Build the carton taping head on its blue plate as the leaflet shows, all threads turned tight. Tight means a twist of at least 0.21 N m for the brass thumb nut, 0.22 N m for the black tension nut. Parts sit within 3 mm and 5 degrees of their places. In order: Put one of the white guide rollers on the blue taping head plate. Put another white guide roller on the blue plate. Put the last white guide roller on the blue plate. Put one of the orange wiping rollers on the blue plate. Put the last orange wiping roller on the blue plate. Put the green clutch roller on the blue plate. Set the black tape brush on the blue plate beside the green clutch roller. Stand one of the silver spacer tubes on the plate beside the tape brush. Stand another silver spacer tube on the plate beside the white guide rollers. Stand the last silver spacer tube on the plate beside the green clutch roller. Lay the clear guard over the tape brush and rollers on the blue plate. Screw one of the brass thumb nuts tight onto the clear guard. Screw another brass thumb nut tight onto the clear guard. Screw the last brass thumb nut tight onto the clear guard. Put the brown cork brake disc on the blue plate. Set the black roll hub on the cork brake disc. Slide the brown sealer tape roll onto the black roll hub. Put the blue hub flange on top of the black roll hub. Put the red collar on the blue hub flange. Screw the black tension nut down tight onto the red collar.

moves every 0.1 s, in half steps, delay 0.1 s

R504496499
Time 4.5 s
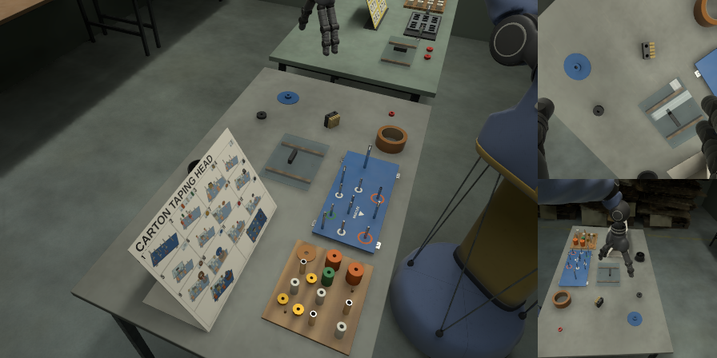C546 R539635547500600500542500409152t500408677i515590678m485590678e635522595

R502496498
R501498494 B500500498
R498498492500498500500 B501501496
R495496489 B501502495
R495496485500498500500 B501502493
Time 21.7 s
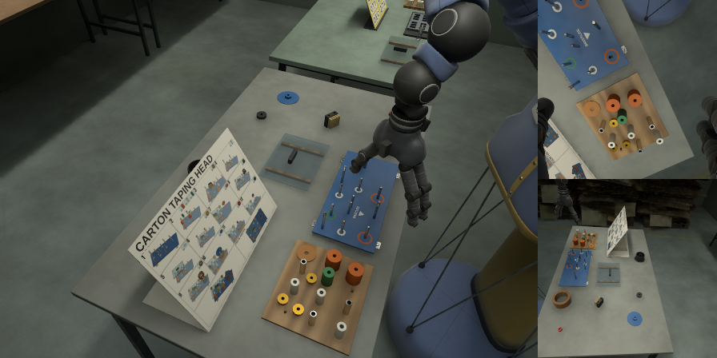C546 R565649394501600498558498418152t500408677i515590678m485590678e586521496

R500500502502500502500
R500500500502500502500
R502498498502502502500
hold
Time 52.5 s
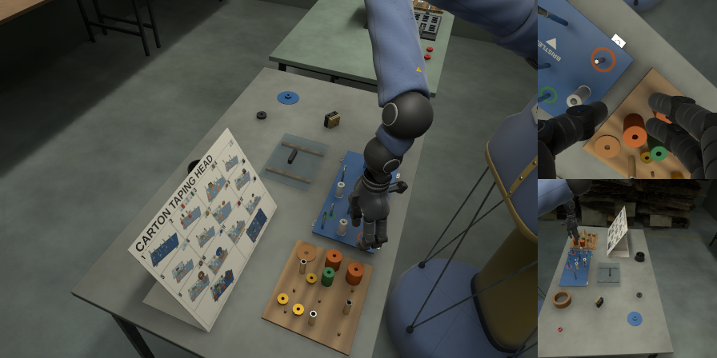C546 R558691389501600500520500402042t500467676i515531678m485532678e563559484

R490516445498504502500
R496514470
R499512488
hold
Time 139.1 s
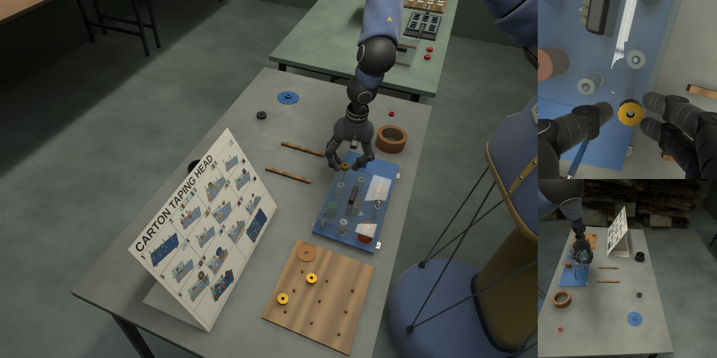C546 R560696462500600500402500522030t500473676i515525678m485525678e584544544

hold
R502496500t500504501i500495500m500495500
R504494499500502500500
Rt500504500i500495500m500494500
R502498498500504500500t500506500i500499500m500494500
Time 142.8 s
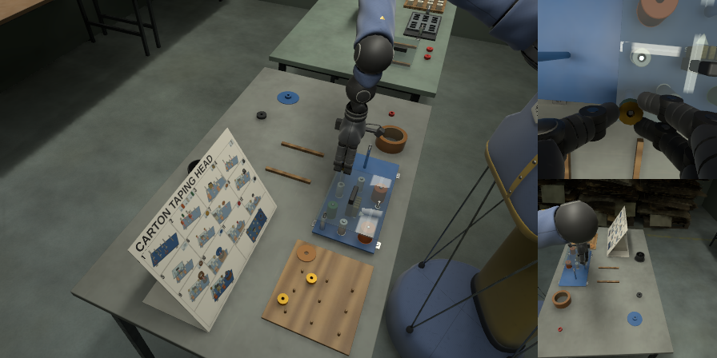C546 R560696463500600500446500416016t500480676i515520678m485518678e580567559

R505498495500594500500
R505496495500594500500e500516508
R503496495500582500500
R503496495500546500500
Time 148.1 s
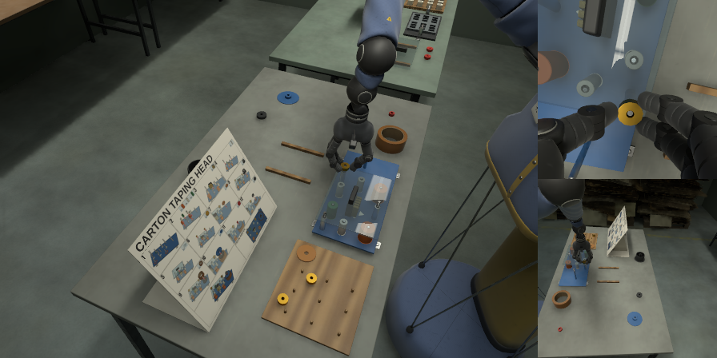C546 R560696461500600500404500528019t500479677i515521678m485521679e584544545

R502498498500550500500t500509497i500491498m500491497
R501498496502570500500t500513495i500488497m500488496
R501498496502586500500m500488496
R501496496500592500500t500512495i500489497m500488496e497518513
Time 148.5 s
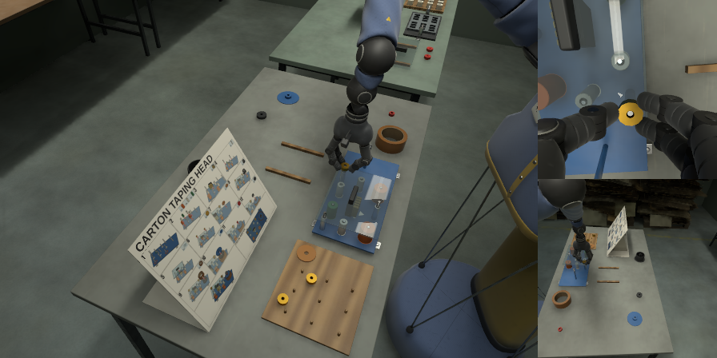C546 R560696461500600500425500566016t500481676i515519678m485520678e583547546

R502496498500594502500
R502498498500594500500
R500498498500594500500e497520513
R500498498502594500500
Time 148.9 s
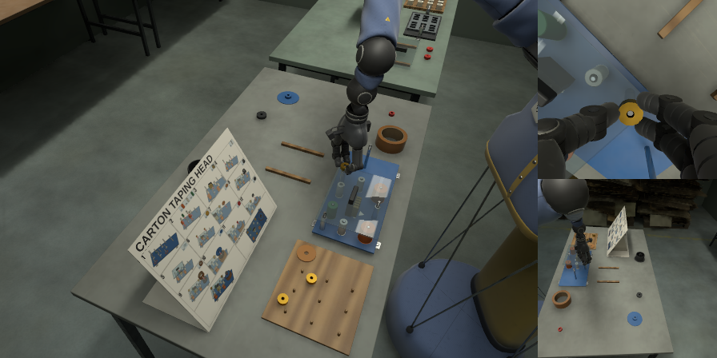C546 R559696461500600500486500599016t500480676i515519678m485519678e583550548

R502498498502594500500
R500498498500594500500e497520515
R500498498500594500500
R502496498500594500500e499518515
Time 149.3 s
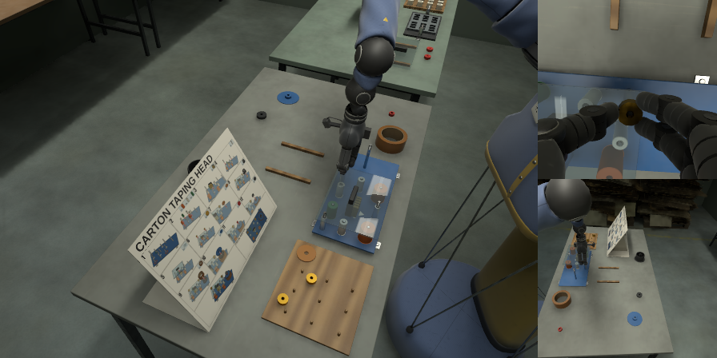C546 R559696461500600500554500584016t500480676i515518678m485519678e582554550

R502496498500594500500
R502498500500594500500e499520515
R502498500500594500500
R502498500500594500500e499520513
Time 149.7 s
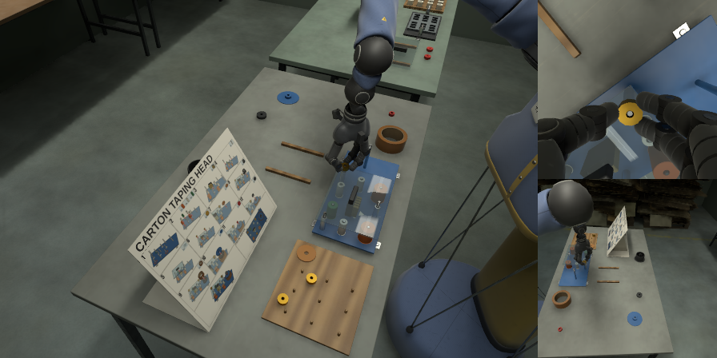C546 R559696462500600500596500528016t500480676i515518678m485519678e581557553

R502498500500594500500
R502496500500594500500
R502498500500594500500e498520511
R502498500502596500500
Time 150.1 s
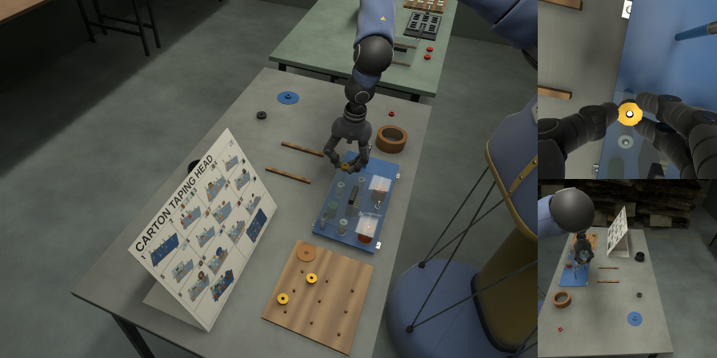C546 R559696462500600500591500458016t500480676i515518678m485519678e581561555

R502496500502594500500e498518511
R504498499500594500500e501516512
R504498499500594500500
R504498499500594500500e500516510
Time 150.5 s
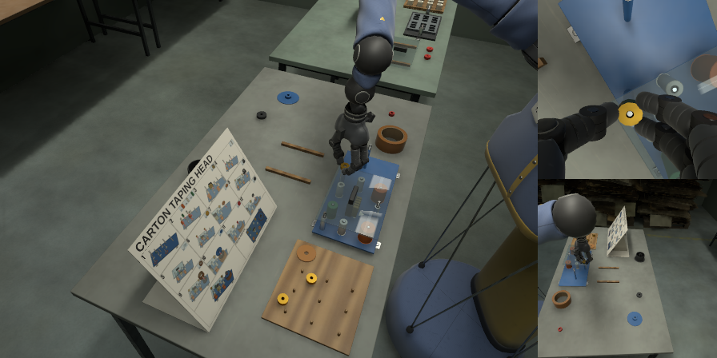C546 R559696462500600500548500412016t500480676i515518678m485519678e581563557

R503498497500594500500
R503496497502594500500
R503498497502594500500e498516509
R503498497500594500500
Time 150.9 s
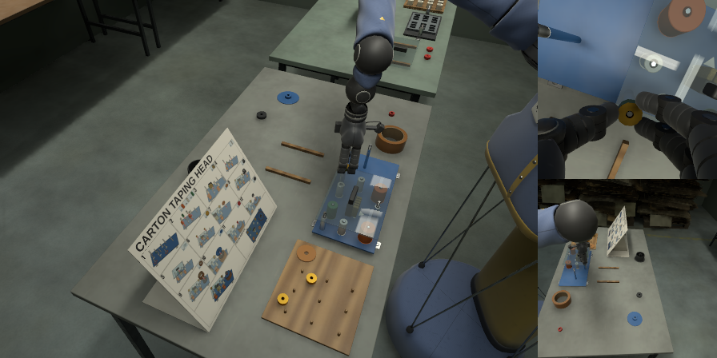C546 R560696462500600500471500404016t500480676i515518678m485519678e580567558

R503496497500594500500e502512510
R503498497502594500500
R503498495502594500500
R503498495500582500500e500514508
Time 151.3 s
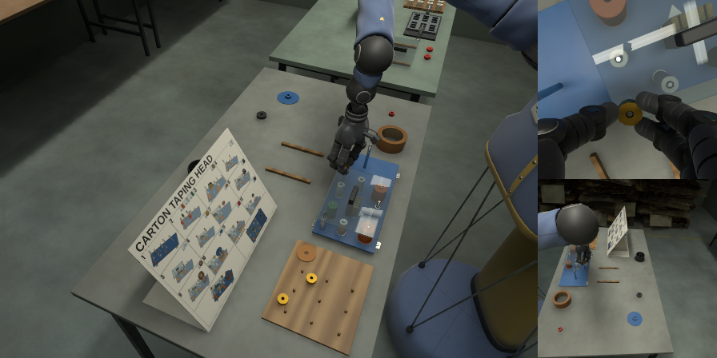C546 R560696462500600500415500447016t500480676i515518678m485519678e580570559

R503498497500546502500
R503498497500514502500
R503498497500502500500
hold
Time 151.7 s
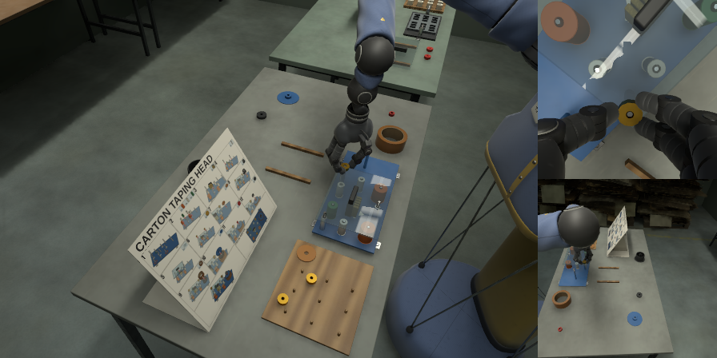C546 R560696462499600500403499475016t500480676i515518678m485519678e580570560

Rt500508497i500494498m500493498
Rt500502499i500498499m500498499
R502498500502494500500t500499500i500501500m500501500
R502498500502486500500t500497500i500502500m500502500
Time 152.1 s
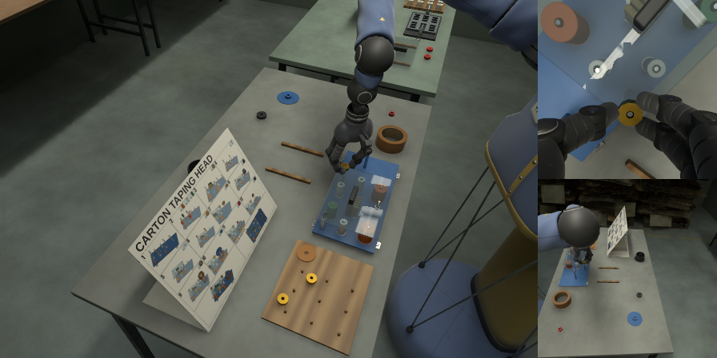C546 R560696462500600500404500473018t500479676i515520678m485520678e580570559

R502498500500472500500t500496500i500503500m500503500
R502498500500442500500t500495500i500505500m500505500
R500498500500418500500i500506499e504490501
R500496498500408500500i500504500
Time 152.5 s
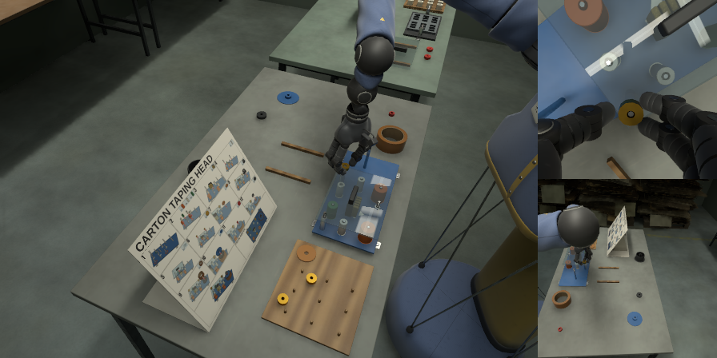C546 R560696462500600500422500437028t500474676i515524678m485525678e580569559

R500496498500408500500i500501500
R500498500500408500500e504490501
R498498500500406500500
R500496498500406500500e503486497
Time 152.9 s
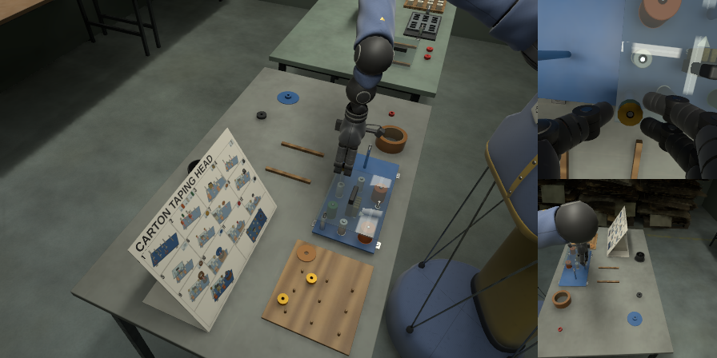C546 R559696463500600500482500402030t500473676i515525678m485526678e580566558

R500498498500408500500
R500498498500408500500
R499498496500406500500e501490496
R499496496500406500500
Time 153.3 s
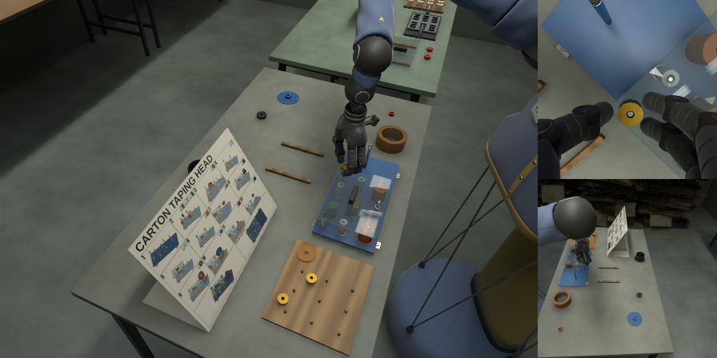C546 R559696463500600500550500414030t500473676i515525678m485526678e581563556

R501496496500408500500e503486495
R501498496500408502500
R501498496498406502500e503488495
R501498496498404500500
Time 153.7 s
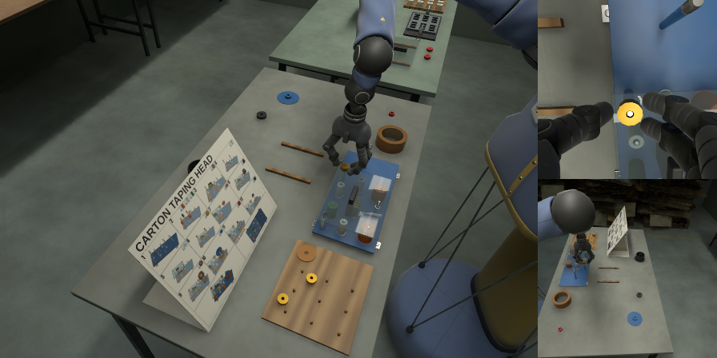C546 R559696462500600500594500467030t500473676i515525678m485526678e581560554

R501496496500404500500e503488493
R501498496500404500500
R503496493500402500500e502486491
R503496495500404500500
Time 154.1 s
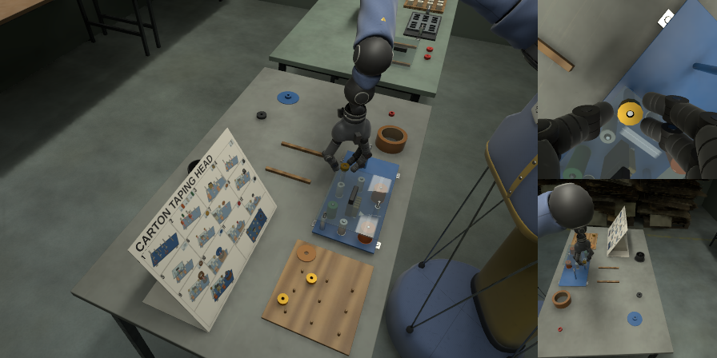C546 R559696461500600500592500540030t500473676i515525678m485526678e581556552

R503498497500404500500e502486491
R503500497500404500500
R505498495500402502500e503486493
R505496497498402500500
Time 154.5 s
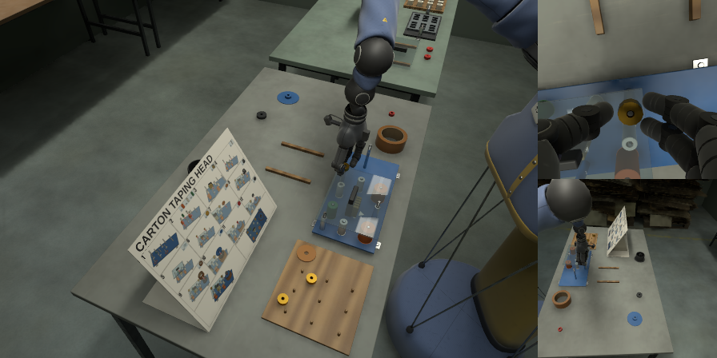C546 R559696461500600501541500591030t500473676i515525678m485526678e582553549

R503496497500404500500e503488495
R504498499500404500500e502486491
R503498497500402500500
R504496499500402500500e505486495
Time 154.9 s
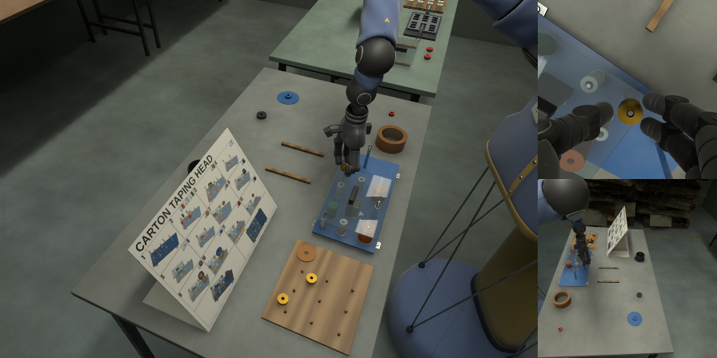C546 R560696461500600500469500595030t500473676i515525678m485526678e582549547

R504496499500406500500
R504498499500408500500e505486495
R504498501500406500500
R504496501500406500500e505488495
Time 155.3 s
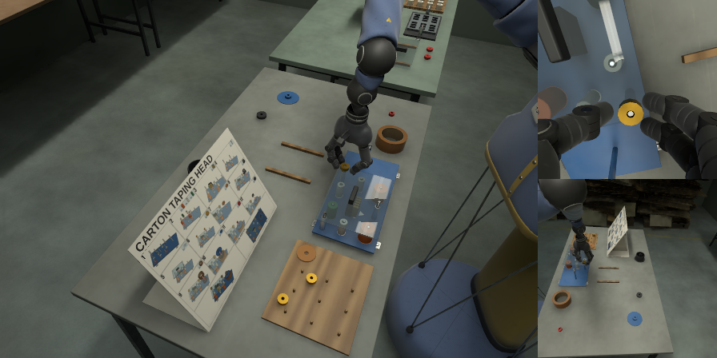C546 R560696461500600501414499551030t500473676i515525678m485526678e584545545

R502498500500432500500
R502498498500470500500
hold
hold
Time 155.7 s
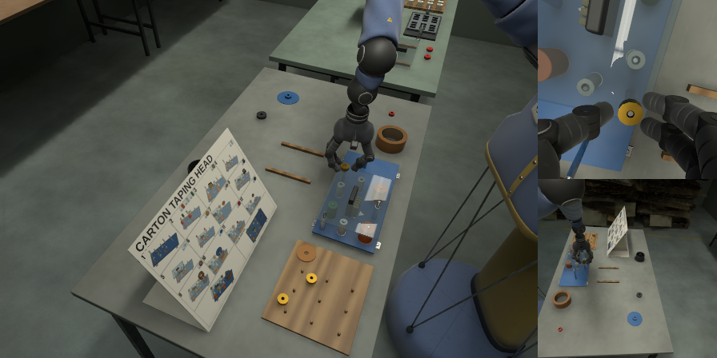C546 R560696461500600501403500522030t500473676i515525678m485526678e584544544

Ri500499500m500498500
Rt500504500i500495500m500494500
R502498498500502500500
Rt500504500i500495500m500494500
R502498500500504500500t500504501i500495500m500494500
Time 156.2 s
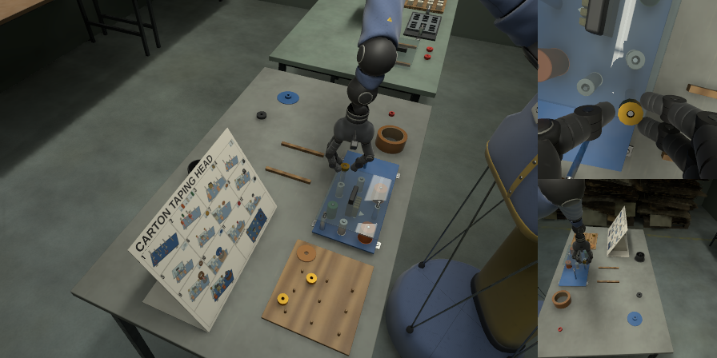C546 R560696461500600500403500523022t500477676i515522678m485521679e584544544

R502498498500508500500t500504501i500499500m500499500
R503498497500514500500t500501500i500499500m500498499e500502502
R503498497500530500500t500505497i500495498m500494497
R502498498500550500500t500509496i500491497m500489496
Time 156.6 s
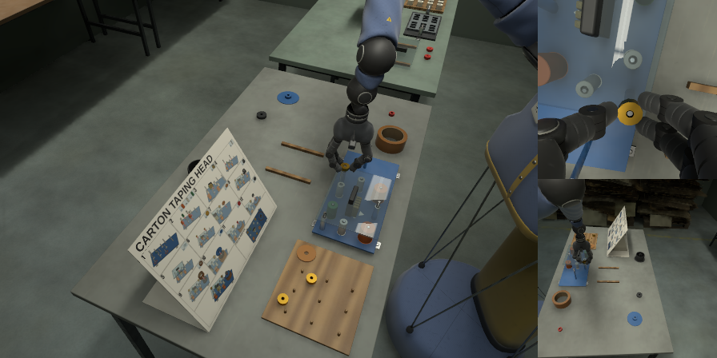C546 R560696461500600500405500532019t500479677i515521679m485521679e584544544

R501498496500570500500t500513495i500488496m500486496e494516511
R501498496500586500500t500512495m500487496
R501498496500594500500e494520511
R501498496502594500500
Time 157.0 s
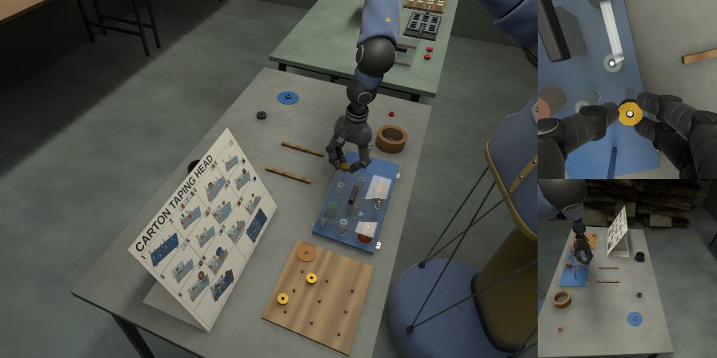C546 R560696461500600500437500578016t500480676i515519678m485519678e583547547

R499498496502594500500
R499498496500594500500e497520515
R500498498500594500500
R500498498500594500500
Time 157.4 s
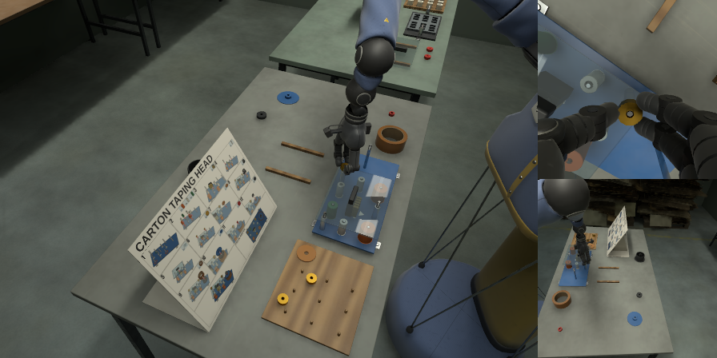C546 R559696461500600500503500600016t500480676i515519678m485519678e582551549

R500498498500594500500e497520515
R500498498500594500500
R500498498500594502500e499518513
R500498498502594502500
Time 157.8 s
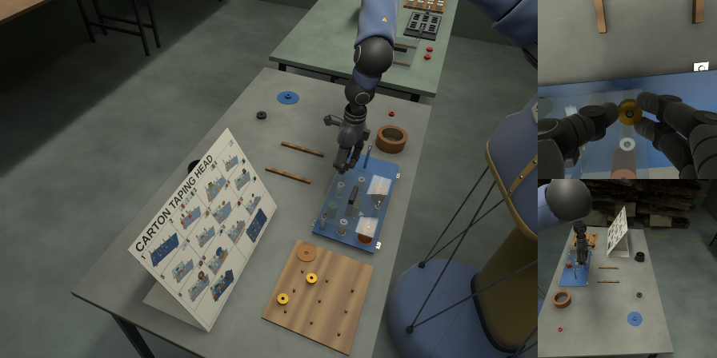C546 R559696461500600500568500573016t500480676i515519678m485519678e582555551

R500498498502594500500e497518513
R500498500500594500500
R500498500500594500500e500520516
R500498500500594500500
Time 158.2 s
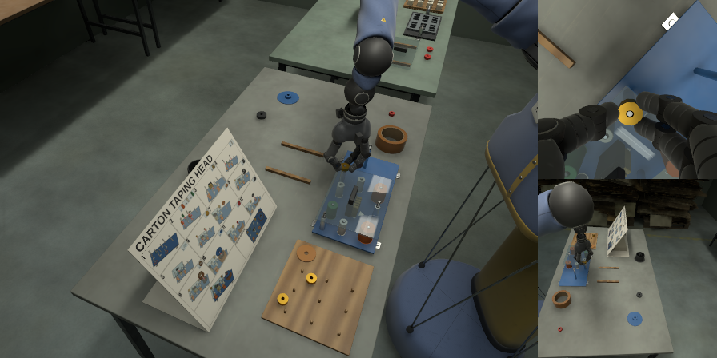C546 R559696462500600500599500510016t500480676i515518678m485519678e581558553

R502498500500594502500e501516514
R502498500500594502500
R502498500502594500500
R502498500500594500500e499518513
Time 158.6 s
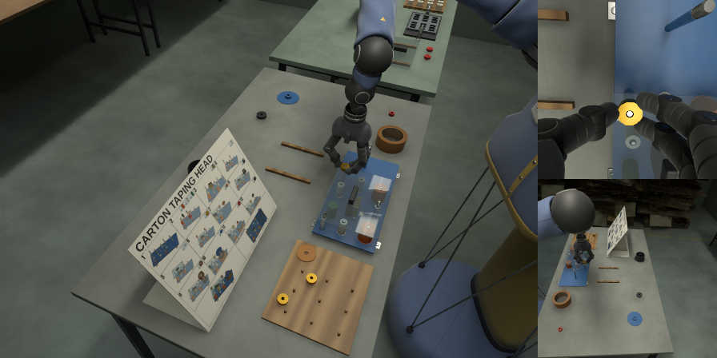C546 R559696462500600500582500442016t500480676i515519678m485519678e581562556

R504498499500594500500
R504498499500594500500e500516510
R504498499502594500500
R504498499502594500500e498518511
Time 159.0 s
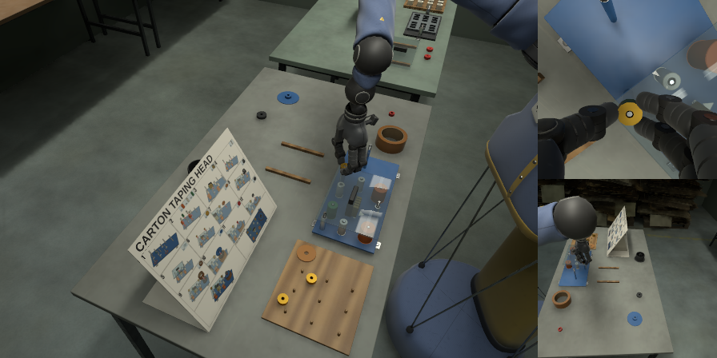C546 R559696462500600500524500403016t500480676i515519678m485518678e580565557

R504498499500594500500
R504498499500594500500e500516510
R505498497500594500500
R505498497502594500500e497516507
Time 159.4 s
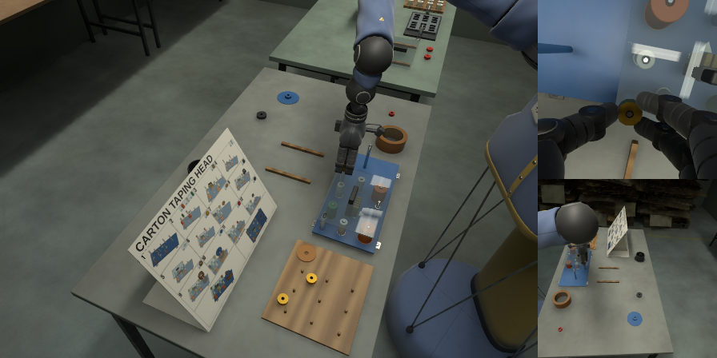C546 R560696462500600500455500411016t500480676i515518678m485518678e580568559

R503498497502594500500e497514507
R503498497500594500500
R503498497500582500500e500514508
R503498497500546500500
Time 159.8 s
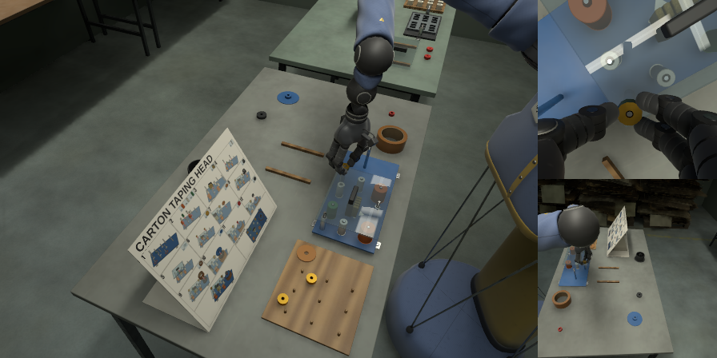C546 R560697462500600500408500462016t500480676i515518678m485518678e580571560

R503498497502514500500
hold
R503498497500500500500
hold
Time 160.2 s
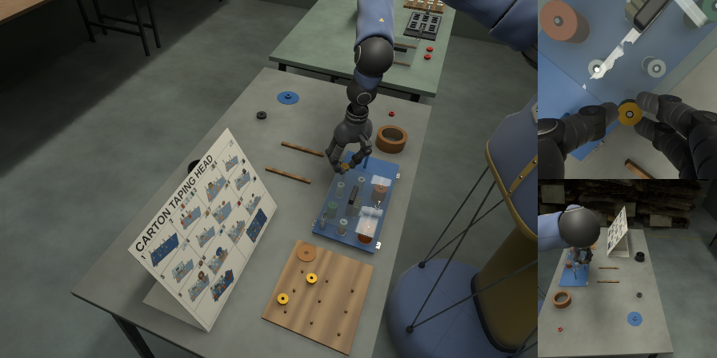C546 R560697462500600500403500474016t500480676i515518678m485518678e579571559

Rt500508497i500494498m500492497
Rt500502499i500498499m500498499
R504498499500494500500t500499500i500501500m500501500
R504498499500486500500t500498500i500502500m500502500
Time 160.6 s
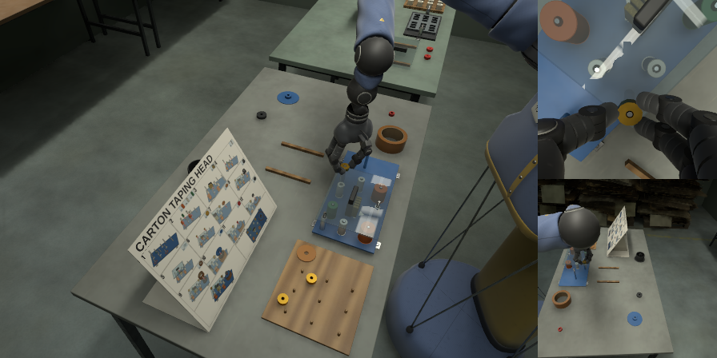C546 R560696462500600500404500474018t500479676i515519678m485520679e579571560

R502498500500472500500t500496500i500503500m500503500
R502498500500442500500t500495500i500505500m500506500e504494499
R500498500500416500500m500505499
R500496498500408500500e503490497
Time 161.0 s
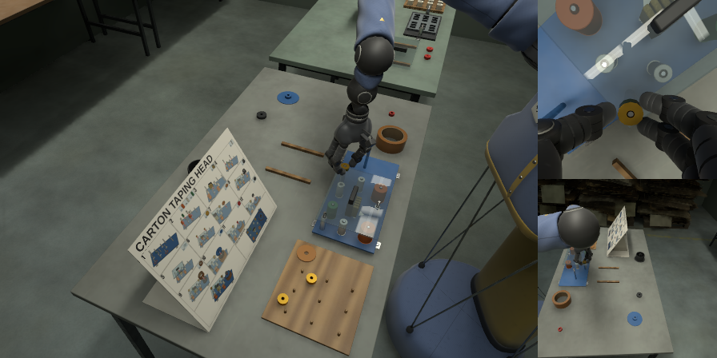C546 R560697462500600500417500444026t500475676i515524678m485524679e580569560

R498496498500408500500m500501500
R498496498500406500500e503486497
R500498500500408500500
R500498498500408502500t500500501
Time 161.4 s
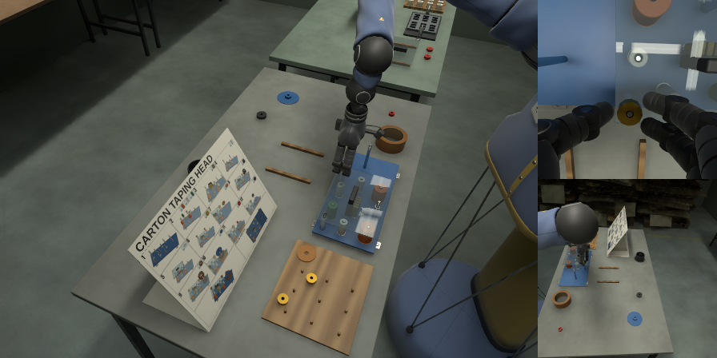C546 R559696462500600500474500403030t500473676i515526678m485526678e580566558

R500498498500406502500e501492496
R500498498500406500500
R499496496500408500500e503488495
R499496496500408500500
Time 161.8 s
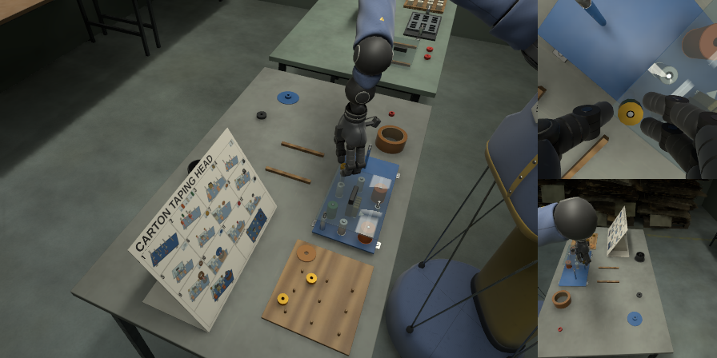C546 R559697463500600500543500410030t500473677i515526678m485526678e581563557

R501496496500406500500e503486493
R501498496500406500500
R501498496500406502500e501488494
R501498496500408502500
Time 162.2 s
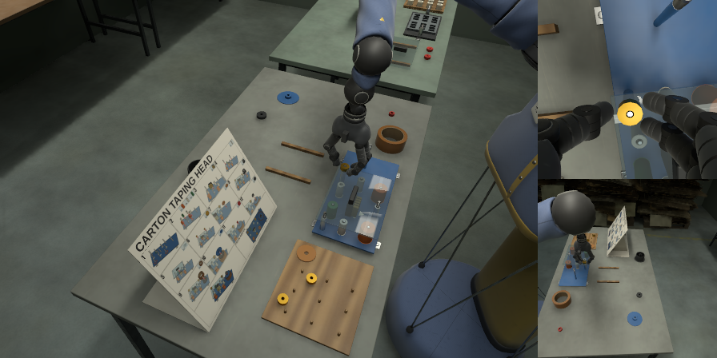C546 R559696462500600500592500460030t500473677i515526678m485526678e581560554

R501498496500408500500e503486493
R501498496500406500500
R503496495500404500500
R503496495500402500500e503486493
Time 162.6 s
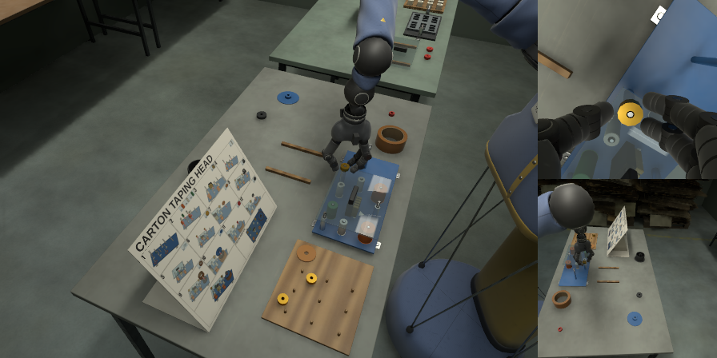C546 R558696461500600500596500529030t500473677i515526678m485526678e581557552

R503498495500402500500
R503498497500402500500e503486493
R505498497498404500500
R505498497498404500500e505486495
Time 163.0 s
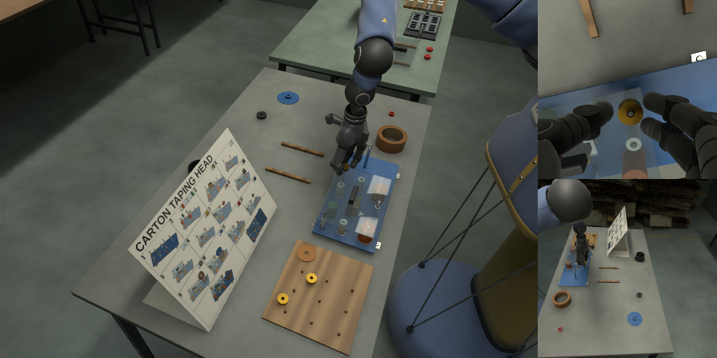C546 R559696461500600500550500586030t500473677i515526678m485526678e582553550

R503498497500402500500
R503496497500402500500
R504498499500404500500e505488495
R504498499500404500500
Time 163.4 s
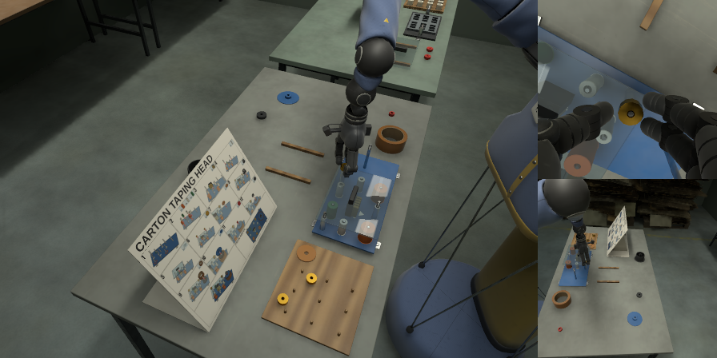C546 R560697461500600500479500598030t500473677i515526678m485526678e582549547

R504496499500404500500e505486493
R504496501500408500500
R504498499500440500500
R502498498500476500500
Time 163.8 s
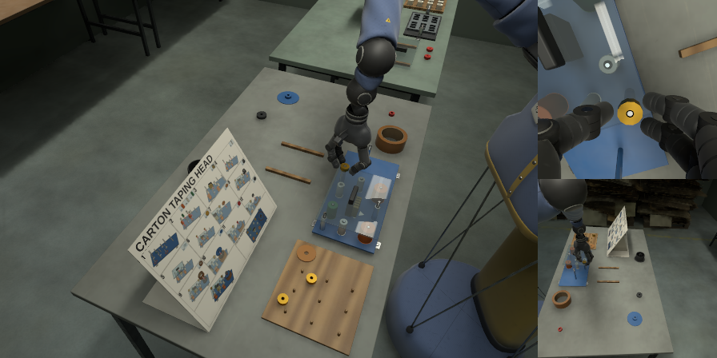C546 R560696461500600501422500562030t500473677i515526678m485526678e583546545

hold
hold
R502496498500502500500t500503500i500497500m500497500
Rt500506500i500494500m500494500
